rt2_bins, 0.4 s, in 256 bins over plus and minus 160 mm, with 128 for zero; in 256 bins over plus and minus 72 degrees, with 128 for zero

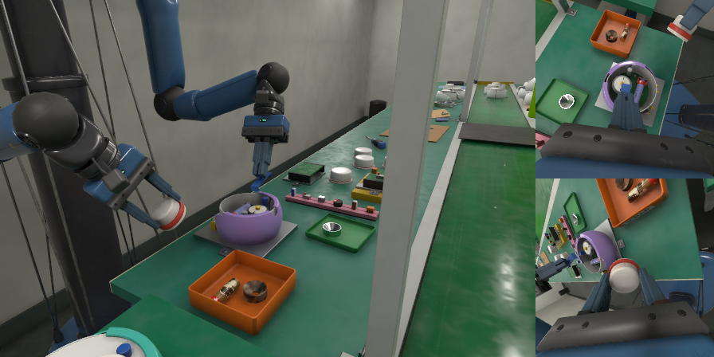R 351 -96 123, 20 58 -79, -16 -78 -61, 49. L 421 121 136, 16 -56 -81, -98 -20 -6, 3. Base. Camera 798 -455 383, -49 79 -36, 85 52 -2

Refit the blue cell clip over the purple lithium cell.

0 128 128 128 128 128 128 144 109 96 108 124 131 110 255 128 128 128
